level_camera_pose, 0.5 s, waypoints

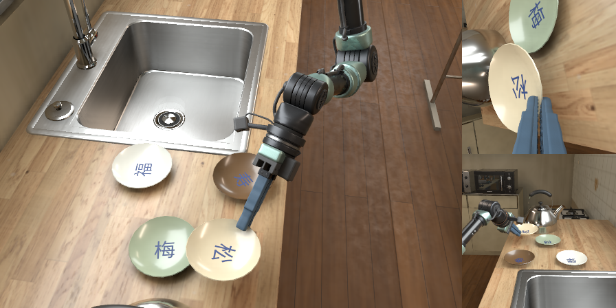R 22 639 427, -42 65 -63, 36 76 54, 2. Camera 704, 0 74 68, 100 0 0
R506660357458565437536576554002

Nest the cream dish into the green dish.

R484659362455577455553564556000
